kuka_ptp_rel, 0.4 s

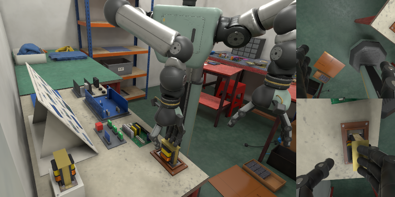R joints 100 -9 -111 74 -70 16 23, 513 103 97, -1 0 -100, -87 49 1, 42, tips 0 -31 145, 23 29 147, 0 29 147, -23 29 147. L joints -27 130 16 125 -56 20 -124, 425 366 190, 0 0 -100, 0 -100 0, 126, tips 0 76 145, 23 -74 147, 0 -74 147, -23 -74 147. Torso joints 727. Base. Camera 990 237 495, -83 -36 -43, -43 90 6

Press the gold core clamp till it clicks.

R: PTP_REL {A1 -1.51, A2 -0.53, A3 -0.98, A4 -1.23, A5 0.93, A6 -0.87, A7 -0.44}
L: PTP_REL {A1 -0.35, A2 0.15, A3 0.08, A4 -0.39, A5 0.12, A6 0.13, A7 -0.16}
